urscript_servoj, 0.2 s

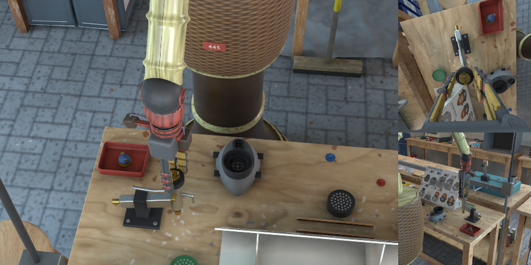R joints 1 30 37 80 1 33 -86, 632 -8 182, 1 1 -100, -100 9 0, 45. Torso joints 430. Camera 1411 261 1405, -59 -15 -79, -21 98 -4
servoj([0.0190, 0.5173, 0.6412, 1.4043, 0.0162, 0.5679, -1.5092])
rq_move(169)
set_torso([0.430])

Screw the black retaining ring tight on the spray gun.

servoj([0.0184, 0.5211, 0.6369, 1.4024, 0.0170, 0.5755, -1.0208])
rq_move(186)
